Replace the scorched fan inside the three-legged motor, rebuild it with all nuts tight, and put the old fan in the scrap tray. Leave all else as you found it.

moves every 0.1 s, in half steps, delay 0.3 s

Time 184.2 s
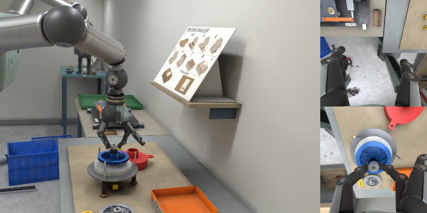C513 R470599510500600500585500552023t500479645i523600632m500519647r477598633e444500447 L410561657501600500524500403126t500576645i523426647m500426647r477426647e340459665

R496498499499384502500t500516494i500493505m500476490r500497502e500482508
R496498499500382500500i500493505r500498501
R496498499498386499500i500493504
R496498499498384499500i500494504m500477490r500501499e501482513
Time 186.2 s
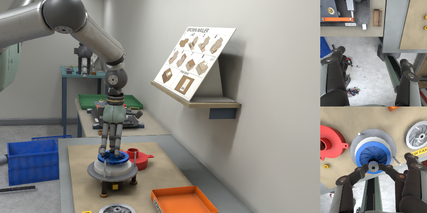C513 R470599510500600499531499405020t500480645i523578645m500518646r477584643e444492450 L410561657501600500524500403126t500576645i523426647m500426647r477426647e340459665

R499496498500394500500
R498498499500432500500
hold
hold
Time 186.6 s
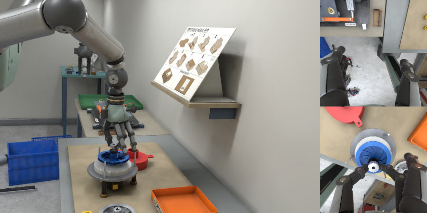C513 R470598510500600500587500450020t500480645i523578645m500518646r477584643e444492450 L410561656501600500524500403126t500576645i523426647m500426647r477426647e340459665

hold
R499486498
R495474503500504500500
R482470526501526498500
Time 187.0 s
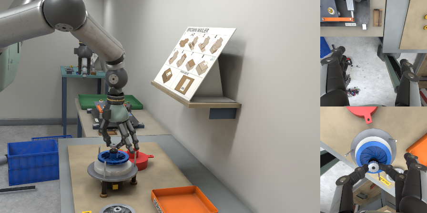C513 R470598510500600500592500460020t500480645i523578645m500518646r477584643e444491450 L410561657501600500524500403126t500576645i523426647m500426647r477426647e340459665

R468472555501552498500
R455488581500574500500
R446506597500588500500
R444520603500596500500
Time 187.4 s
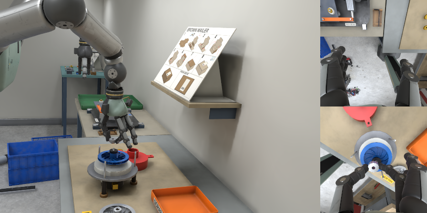C513 R467593516501600500582499443020t500480645i523578645m500518646r477584643e444489453 L410561656501600500524500403126t500576645i523426647m500426647r477426647e340459665

R441528606502600499500
R440536604502602499500
R440544604502602499500
R442556602502598499500e510550611
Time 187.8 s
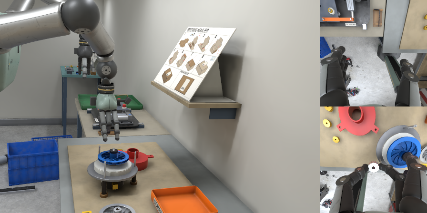C513 R455597538500600499526499403020t500480645i523578645m500518646r477584643e451495471 L410561657501600500524500403126t500576645i523426647m500426647r477426647e340459665

R443566598502596499500e499554614
R450578588502588499500
R459586574502574499500
R470586550502552499500
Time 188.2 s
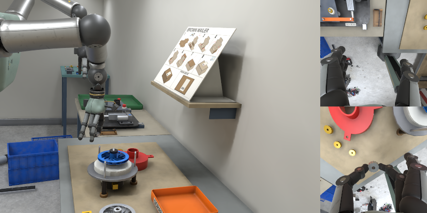C513 R442609561500600499454499411020t500480645i523578645m500518646r477584643e453506496 L410561657501600500524500403126t500576645i523426647m500426647r477426647e339460665

R482582526502530499500
R492564508502514501500
R498542499
R501522498
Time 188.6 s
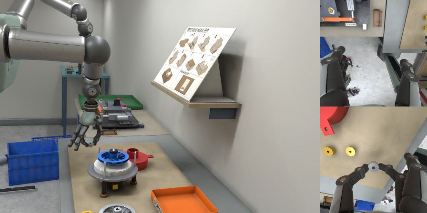C513 R436628574500600499422500437020t500480645i523578645m500518646r477584643e451522510 L410561657501600500524500403126t500576645i523426647m500426647r477426647e339460665

R499514498
R499506498
hold
hold
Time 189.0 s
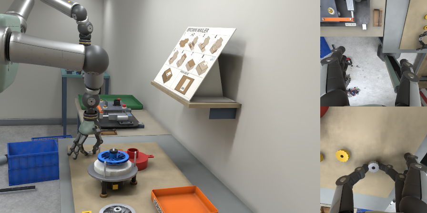C513 R435635574500600500421499439020t500480644i523578645m500518646r477584643e450527511 L410561657501600500524500403126t500576645i523426647m500426647r477426647e339460665

R499500498t500514495m500479492
Rt500506498m500490497r500502499
Rt500499500m500499500r500501500
R499498498m500501500
Rt500499500
R499492496m500501500r500499500
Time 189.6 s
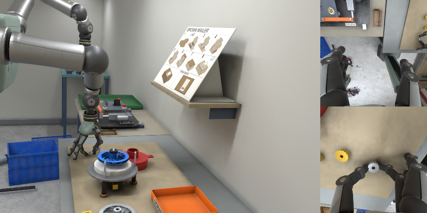C513 R435635574500600500421500439021t500480645i523578645m500518646r477584643e450527511 L410561657501600500524500403126t500576645i523426647m500426647r477426647e339460665

R499472496t500498500i500505498m500502500r500503498
R500450492501506498500t500494500i500508496m500506500r500506497
R513436468501528498500t500491500i500514492m500509500r500512492
R529432442500554500500t500489500i500514492m500511500r500510493e518456436
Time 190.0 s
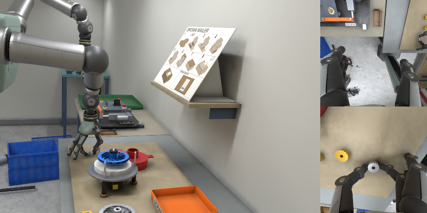C513 R436632574500600500421500439025t500478645i523579645m500520647r477584643e450526511 L410561657501600500524500403126t500576645i523426647m500426647r477426647e339460665

R542430416502576501500t500488500i500513491m500511500r500505496e518440414 Le508496502
R550432402502588501500t500487500i500510492m500511500r500504497e511438401
R552434396500594500500t500490500i500507494m500510500r500506495e504438395
R552434396500596500500i500505496r500507494e494426396
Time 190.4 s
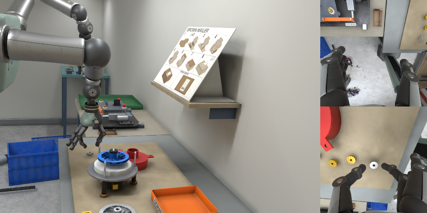C513 R442618563501600500404501472047t500467645i523595636m500532647r477595636e454515497 L410561657501600500524500403126t500576645i523426647m500426647r477426647e340459665

R551440398500596500500e486440401
R555442393500600500500m500501500e478460392
R555446391500600500500r500503497e471460396
R555452393502598501500e466468405
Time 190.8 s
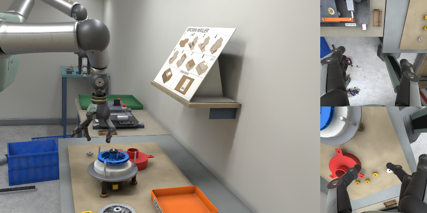C513 R452606544501600500406501533064t500458645i523602629m500540647r477600632e453501474 L410561657501600500524500403126t500576645i523426647m500426647r477426647e340459665

R550462404500590500500r500503497e470488421
R540480416500576500500e472482444
R528500444500552500500e483488470
R514516473500528500500
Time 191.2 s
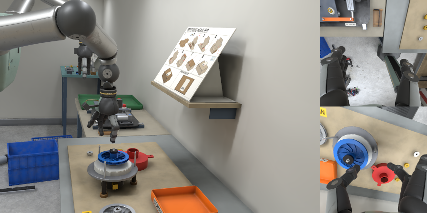C513 R464595521500600500453500588066t500458645i523603629m500541647r477600631e446496452 L410561657501600500524500403126t500576645i523426647m500426647r477426647e340459665

R505516491
R499504498498502499500
hold
hold
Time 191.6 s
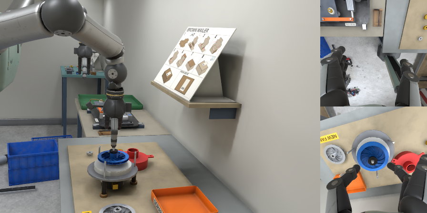C513 R470595510500600500486500599066t500458645i523603629m500541647r477600631e443495447 L410561656501600500524500403126t500576645i523426647m500426647r477426647e340459665

hold
R499516498t500503500m500497500r500502498
R501532498t500507500m500493500
R501534498t500510500m500490500
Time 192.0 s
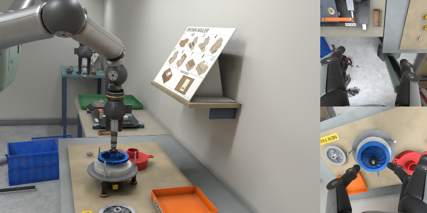C513 R470596510500600499486501599066t500458645i523603629m500541647r477600631e444495448 L410561657501600500524500403126t500576645i523426647m500426647r477426647e340459665

R499526498t500512500m500489500r500503497
R498516499t500512500m500488500
R496508499t500512500m500488500
R496504499t500512500m500489500
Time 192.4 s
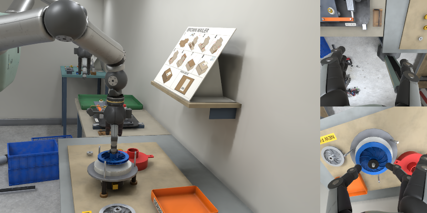C513 R470602510500600499486501599052t500464645i523603629m500534647r477599632e445499449 L410561657501600500524500403126t500576645i523426647m500426647r477426647e340459665

Rt500504499m500495498r500503497
Rt500501500m500498500r500504497
Rt500503499m500494498r500503497
Rt500507498i500497503m500488497r500500499
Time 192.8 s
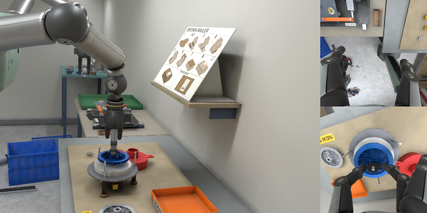C513 R470604510500600499486501599026t500477645i523603629m500521647r477599633e445499449 L410561657501600500524500403126t500576645i523426647m500426647r477426647e340459665

Rt500511497i500493506m500484495r500495504
Ri500492506r500494505
Ri500493506r500494505
R499494498i500494505r500493505
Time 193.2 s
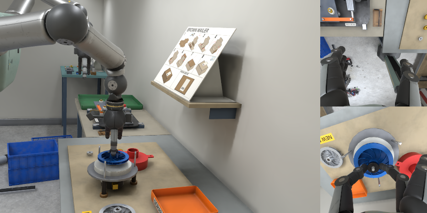C513 R470604510500600499486501599025t500477645i523601631m500519646r477600631e445499449 L410561657501600500524500403126t500576645i523426647m500426647r477426647e340459665

R499472498i500493504r500493504
R495454505500496500500i500495503r500493504
R478460535500484500500r500493504e504472524
R460478570500468500500r500493504e516476552
